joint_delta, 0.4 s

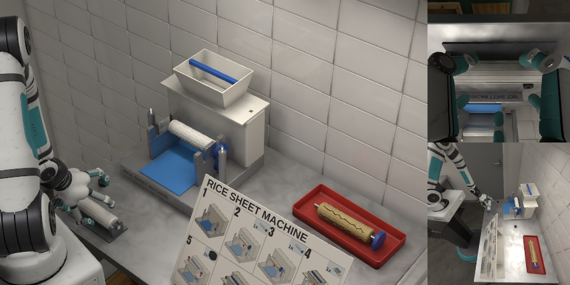R joints -60 38 136 60 -27 -47, 351 309 75, 50 8 -86, 59 70 40, 105, tips 0 -61 147, 58 -19 147, 36 49 146, -36 49 147, -58 -19 146. Torso joints 830. Base. Camera -229 -992 1438, 47 60 -65, 78 -63 -3

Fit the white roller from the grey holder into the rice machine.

R515550469451491538500t500499500i501500500m500501500r500500500l500500500 B500500500
